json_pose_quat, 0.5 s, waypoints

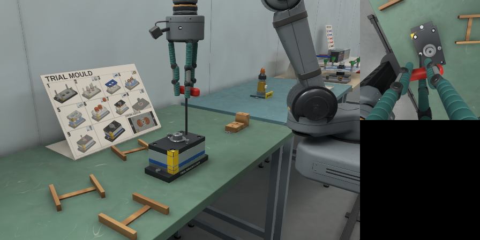R 433 292 244, 0 0 -100, 91 41 0, 29. Base. Camera -65 922 411, 60 -74 -30, -77 -63 -1
{"arm": {"position": [0.433, 0.292, 0.244], "rotation": [0.001, 0.544, 0.839, 0.000], "gripper": 0.029}, "base": [0.000, 0.000, 0.000]}

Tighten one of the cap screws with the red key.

{"arm": {"position": [0.428, 0.290, 0.245], "rotation": [-0.006, 0.035, 0.999, 0.004], "gripper": 0.020}}
